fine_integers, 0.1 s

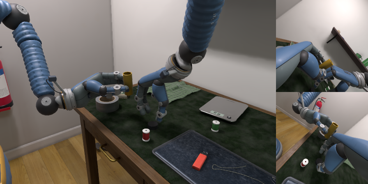R 674 -160 79, 2 1 -100, 19 98 2, 55, tips 26 34 198, 42 114 200, 12 115 199, -18 64 105. L 652 -32 172, 51 -86 2, -86 -50 -12, 30, tips 26 -46 198, 41 -102 200, 11 -101 199, -19 -69 90. Camera 94 -585 482, 69 60 -40, 65 -76 0
67400,-15983,7900,2938,31119,229,5460,2618,3435,19796,4179,11450,19965,1150,11521,19904,-1828,6440,10546,65195,-3232,17160,15414,-10091,16822,2960,2640,-4591,19760,4148,-10169,19983,1103,-10114,19885,-1922,-6901,9021

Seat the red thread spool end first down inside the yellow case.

64817,-16909,9784,-4179,31136,9,5449,2608,3395,19798,4179,11448,19960,1146,11546,19897,-1828,6444,10619,65219,-3233,17155,15413,-10070,16804,1460,2977,-7685,18766,3949,-8507,19475,1001,-8767,19348,-1875,-6864,9019
